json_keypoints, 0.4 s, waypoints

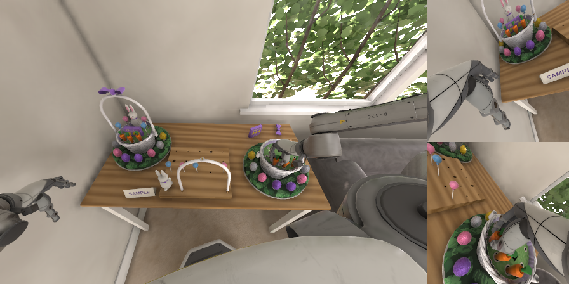R 401 -409 161, -2 -1 -100, 98 17 -2, 17, tips 16 32 134, 26 65 136, 7 66 135, -11 45 62. L 465 441 185, 0 0 -100, -100 0 0, 104, tips 9 10 133, 25 -112 135, 6 -113 135, -11 -113 131. Base. Head -17 49. Camera 127 -23 719, 63 -19 -75, -29 -96 0
{"right": {"points": [402.7, -408.4, 280.7, 382.7, -412.4, 161.0, 418.8, -406.0, 160.4], "thumb": [15.5, 32.4, 134.3], "index": [26.3, 64.9, 136.0], "middle": [6.9, 65.6, 135.3], "ring": [-10.6, 45.2, 61.7]}, "left": {"points": [464.3, 440.6, 305.0, 402.8, 440.8, 184.8, 526.5, 441.0, 185.2], "thumb": [8.8, 9.9, 133.1], "index": [24.9, -112.5, 134.8], "middle": [6.5, -112.6, 135.3], "ring": [-11.4, -113.2, 131.3]}, "base": [0.0, 0.0, 0.000], "head": [-0.298, 0.851]}

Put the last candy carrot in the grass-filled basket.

{"right": {"points": [402.6, -408.8, 284.7, 379.9, -413.2, 165.1, 421.5, -406.0, 164.4], "thumb": [15.0, 29.1, 134.3], "index": [26.4, 69.4, 136.0], "middle": [6.9, 70.7, 135.3], "ring": [-10.6, 45.3, 61.6]}, "left": {"points": [464.5, 440.5, 304.9, 403.0, 440.7, 184.7, 526.7, 440.9, 185.1]}, "head": [-0.296, 0.851]}
